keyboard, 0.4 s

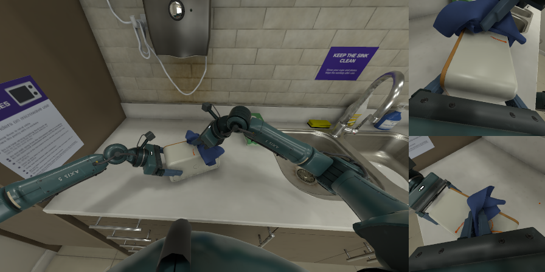R -32 360 396, -62 71 33, 46 -2 89, 9. L -115 432 351, 76 57 30, 37 0 -93, 100. Base. Head -9 40. Camera 495, 0 64 77, 100 0 0

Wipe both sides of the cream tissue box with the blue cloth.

R> a22 s52 x2 L> x6
